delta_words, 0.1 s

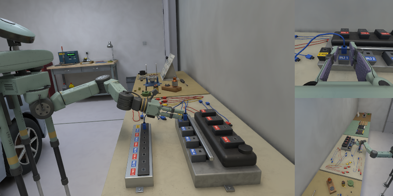R 115 327 825, 95 31 3, 3 -1 -100, 31. Base. Camera 447, -2 29 96, 100 8 0

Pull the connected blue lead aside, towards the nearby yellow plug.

R left 20 up 20 near 2 ccw 7 tipleft 5
